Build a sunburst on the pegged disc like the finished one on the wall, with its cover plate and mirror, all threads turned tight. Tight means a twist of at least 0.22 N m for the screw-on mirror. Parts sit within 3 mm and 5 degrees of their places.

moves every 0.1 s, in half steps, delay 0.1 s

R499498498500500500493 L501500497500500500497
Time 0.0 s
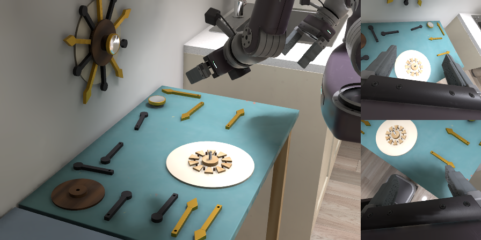C527 R578626599437575480466497594094e615516594 L513603520463553576580475555094e557507471

R484508513500504500500 L500508494495496493500
R458522534500512500491 L496520489490488480496
R435534552499518503500 L495528487485482474500
R424540563499522503492 L495530487481480473497
R418544569499524503500 L496530484479480474500
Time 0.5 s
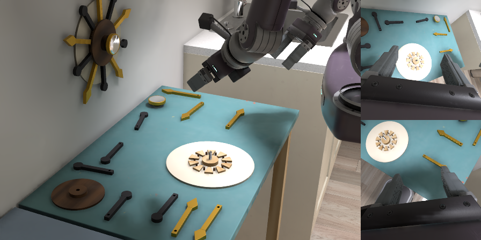C527 R568632607435575485475498597070e610520598 L513607518465564569570470564084e556506472

R419544567501524502491 L496530484480480476497
R419542567501524502500 L497530482480478476500
R419542567501526502491 L497530482480476476496
R420542569501526502500 L497528482480476478500
R420544569501524502500 L497530482479474480496
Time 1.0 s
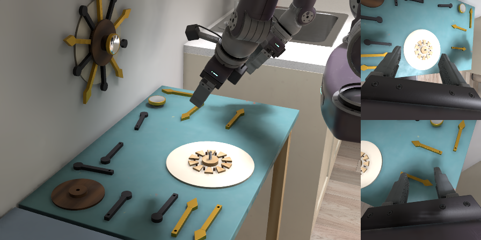C527 R547644625433575498495499600052e596533606 L512615514470582549549470582077e555504476

R419542567500524504500 L497530482482474481500
R419542567501526504500 L497530482483472483496
R420542569501526502500 L494532481484470483500
R422542568501524502497 L494534479487468484495
R421542566501524502497 L496534478488466486500
